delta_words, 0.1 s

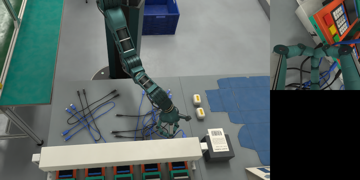R 209 1034 369, 4 78 -63, -84 -32 -45, 1, tips 0 -10 138, 4 2 135, -10 6 137. Base. Camera 1086, 4 85 52, 100 -4 0

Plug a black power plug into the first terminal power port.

R left 1 away 5 tipaway 0 close 1t500510493i491495493m511494491 B500500500
